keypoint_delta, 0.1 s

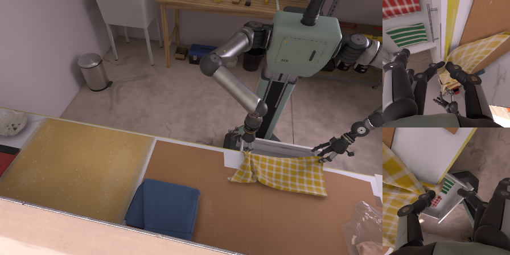R 285 1079 712, -3 100 7, -45 -8 89, 45, tips 0 -32 145, 23 101 131, 0 31 146, -23 101 131. L 689 1095 629, -58 77 -29, -19 -46 -87, 0, tips 0 7 145, 23 -77 145, 0 -9 148, -23 -77 146. Base. Camera 1979, 0 79 61, 100 -1 0

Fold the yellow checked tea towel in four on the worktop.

R501513498499499503503500495t500500500i500503497m500501500r500502498 L500500500t500488495i500500500m500521490r500500500 B500500500
